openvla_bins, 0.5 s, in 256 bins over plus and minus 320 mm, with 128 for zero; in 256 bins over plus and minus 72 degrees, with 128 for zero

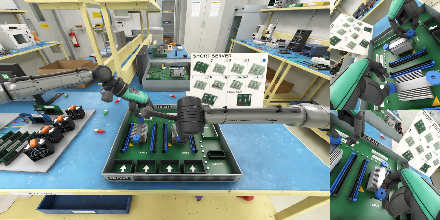R 63 101 449, 1 79 62, 26 -60 76, 13, tips 6 33 121, 24 67 125, 6 55 120, -10 42 57, -22 41 52. L -96 26 528, 2 77 63, -96 19 -20, 17, tips 14 -38 120, 24 -71 125, 6 -69 126, -10 -40 63, -21 -39 58. Base. Camera 434, 0 -79 -61

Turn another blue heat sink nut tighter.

128 128 128 128 128 128 82 130 128 129 128 127 128 128 129 129 128 128 130 128 128 129 128 128 128 128 128 128 151 129 132 128 128 129 128 128 128 128 128 128 128 128 128 128 128 128 128
